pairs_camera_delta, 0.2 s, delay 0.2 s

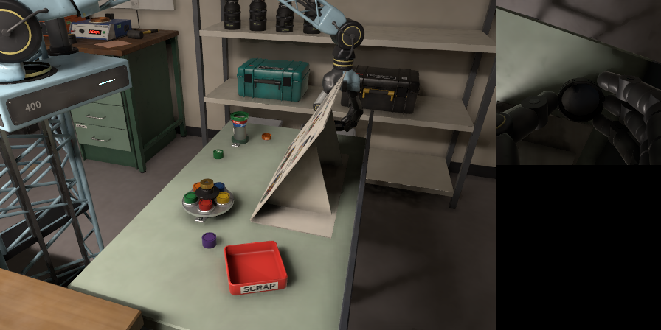R 291 -144 1228, 0 88 48, 100 3 -6, 54, tips 0 -37 175, 30 31 177, 0 41 178, -30 31 177. Camera 553, -1 -87 -49

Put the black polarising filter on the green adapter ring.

position x=-2 y=-53 z=-21 rotation rx=+0.2 ry=-14.7 rz=-8.3 grip=-15 thumb thumb_x=+0 thumb_y=+6 thumb_z=-1 index index_x=+0 index_y=+0 index_z=+0 middle middle_x=+0 middle_y=-12 middle_z=-2 ring ring_x=+0 ring_y=+0 ring_z=+0
